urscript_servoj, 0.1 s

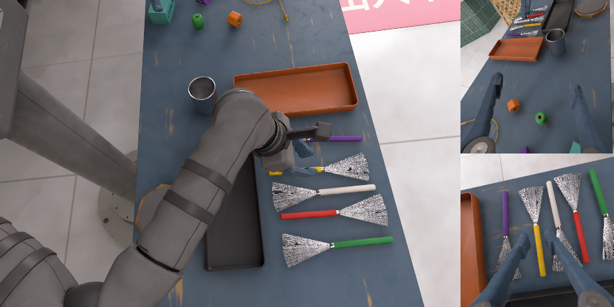R joints 61 44 -70 100 -164 91 33, 646 -242 874, 50 -5 -86, -10 -99 0, 28. L joints -13 71 2 130 113 -52 124, 423 228 964, 38 -74 -56, -89 -13 -44, 124. Camera 518 -441 1484, -5 38 -93, 98 -14 -11
servoj([1.0656, 0.7639, -1.2277, 1.7442, -2.8560, 1.5963, 0.5834]) # right
rq_move(197) # right
servoj([-0.2191, 1.2405, 0.0364, 2.2700, 1.9773, -0.9101, 2.1629]) # left
rq_move(0) # left

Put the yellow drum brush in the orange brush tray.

servoj([1.0649, 0.7590, -1.2314, 1.7381, -2.8570, 1.5885, 0.5876]) # right
servoj([-0.2203, 1.2394, 0.0377, 2.2694, 1.9786, -0.9102, 2.1612]) # left
